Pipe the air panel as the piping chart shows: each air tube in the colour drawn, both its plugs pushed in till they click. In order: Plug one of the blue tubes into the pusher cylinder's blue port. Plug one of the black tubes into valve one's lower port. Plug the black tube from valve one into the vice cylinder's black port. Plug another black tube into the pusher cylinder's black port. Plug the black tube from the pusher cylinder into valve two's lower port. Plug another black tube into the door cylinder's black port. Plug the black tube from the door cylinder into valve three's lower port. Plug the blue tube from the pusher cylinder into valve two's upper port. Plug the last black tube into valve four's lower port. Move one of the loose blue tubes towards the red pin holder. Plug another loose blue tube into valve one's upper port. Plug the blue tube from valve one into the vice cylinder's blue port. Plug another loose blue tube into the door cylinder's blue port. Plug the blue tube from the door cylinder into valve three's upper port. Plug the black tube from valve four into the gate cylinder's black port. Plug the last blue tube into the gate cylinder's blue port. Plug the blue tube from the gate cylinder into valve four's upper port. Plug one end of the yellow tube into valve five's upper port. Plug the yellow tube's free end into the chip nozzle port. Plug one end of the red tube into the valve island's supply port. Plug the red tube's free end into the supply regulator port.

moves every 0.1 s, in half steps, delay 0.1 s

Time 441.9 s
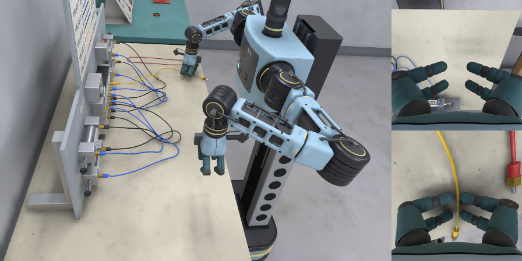C540 R514711603499600500534500594006t519490609i519512608m481512608r481487608e582630625 L525661402500600500512500401028t519522609i519478609m481478609r481522609e596621377

Rt500504501i500496501m500496501r500504501
Rt500505501i500496501m500496501r500504501
Rt500505500i500495500m500495500r500505500
Rt500500499i500500499m500495500r500505500
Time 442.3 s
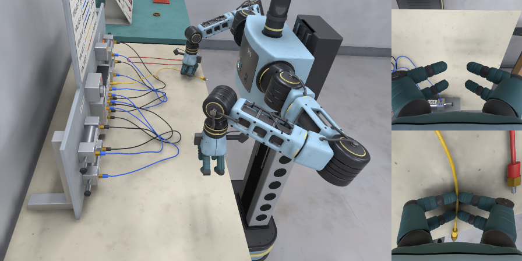C540 R514711603499600500534500594000t519494610i519509610m481508610r481491610e582630625 L525661402500600500512500401028t519522609i519478609m481478609r481522609e596621377

R500498503m500494499r500506499
R494492505t500504497i500494496m500495496r500505496
R472488513t500511492i500486489m500487488r500513488
R449490520500502500500t500515487i500480481m500480478r500520478
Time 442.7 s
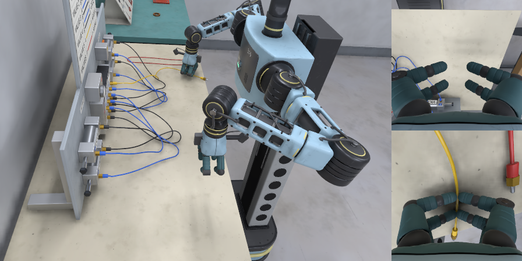C540 R513710603500600500534500594000t519494609i519509609m481506610r481493610e581630626 L525661402500600500512500401028t519522609i519478609m481478609r481522609e596621377

R432492527t500515485i500478478m500479476r500521476
R423496529t500513488i500480481m500480478r500520478
R423498529500502500500
R427502528
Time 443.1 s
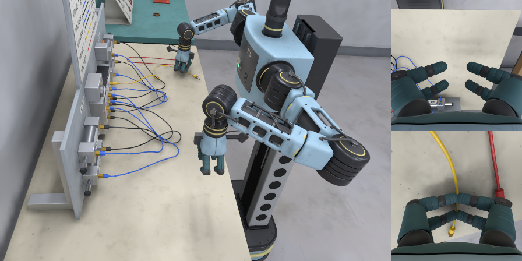C540 R501709608500600499535500594000t519496607i519506607m481505609r481494609e569628628 L525661402500600500512500401028t519522609i519478609m481478609r481522609e596621377

R448506521501502502500t500513488
R469512512
R488510504
hold
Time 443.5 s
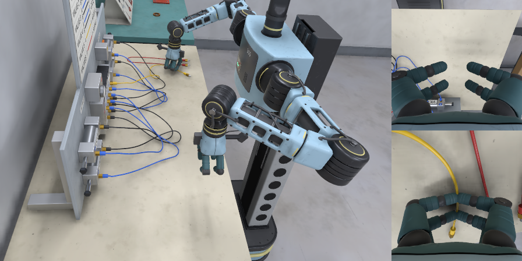C540 R492711611500600500536500593000t519496607i519506607m481505609r481494609e561627629 L525661402500600500512500401028t519522609i519478609m481478609r481522609e596621377

hold
hold
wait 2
R504500499
hold
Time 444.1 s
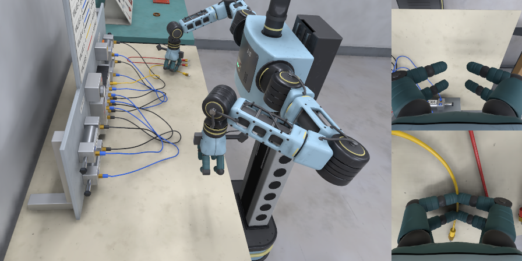C540 R492711611500600500536500593000t519496607i519506607m481505609r481494609e561627629 L525661402500600500512500401028t519522609i519478609m481478609r481522609e596621377

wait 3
Rt500511490i500483484m500482481r500518481
Rt500502496i500493493m500492491r500508491
Rt500491500i500505500m500506498r500495498
Rt500487502i500510502m500512501r500490501
